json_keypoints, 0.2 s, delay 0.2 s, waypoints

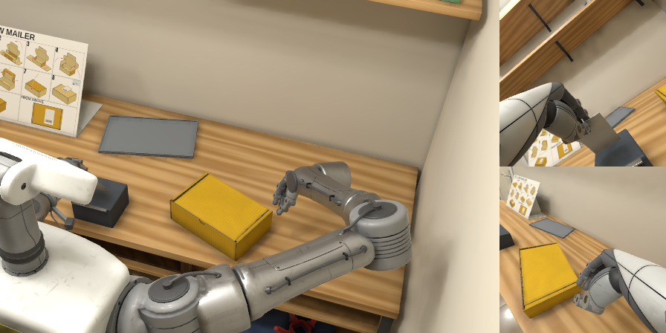R 698 -230 959, -20 32 -92, 91 41 -5, 16, tips 16 35 134, 24 67 135, 7 67 135, -11 68 131. L 558 263 986, 70 6 -71, -71 -6 -71, 0, tips 17 -42 133, 24 -55 135, 6 -55 135, -11 -51 131. Base. Camera -418 -504 2111, 71 23 -67, 36 -93 6
{"right": {"points": [722.4, -269.3, 1069.5, 682.0, -237.9, 959.5, 714.7, -223.0, 957.6], "thumb": [15.9, 34.6, 134.0], "index": [24.4, 66.8, 135.0], "middle": [6.5, 66.7, 134.8], "ring": [-11.5, 67.6, 131.4]}, "left": {"points": [473.4, 256.2, 1071.1, 550.7, 262.6, 979.1, 564.9, 263.7, 993.2], "thumb": [17.3, -42.5, 133.3], "index": [24.3, -55.2, 135.0], "middle": [6.1, -55.4, 134.8], "ring": [-10.9, -51.1, 130.8]}, "base": [0.0, 0.0, 0.000]}

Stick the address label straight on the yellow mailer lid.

{"right": {"points": [723.3, -270.9, 1069.2, 682.1, -238.6, 959.7, 715.3, -223.5, 957.8], "thumb": [16.0, 33.7, 133.7], "index": [24.4, 67.0, 135.0], "middle": [6.5, 66.5, 134.8], "ring": [-11.5, 68.1, 131.5]}, "left": {"points": [476.9, 246.6, 1071.5, 553.5, 253.3, 978.8, 567.7, 254.4, 992.8], "thumb": [16.3, -49.5, 131.2], "index": [23.7, -51.2, 133.3], "middle": [6.7, -53.1, 134.2], "ring": [-10.9, -51.8, 131.5]}, "base": [0.1, 0.0, 0.000]}
